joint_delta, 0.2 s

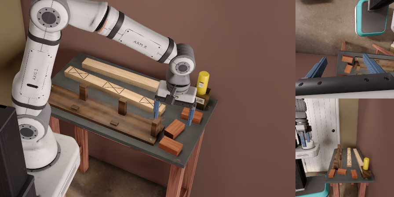R joints 74 8 111 0 61 -75, 182 -419 314, 0 0 -100, -2 100 0, 94. Torso joints 481. Camera -791 -527 1259, 73 14 -67, 25 -96 7

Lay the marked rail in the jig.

R457493536500471488468
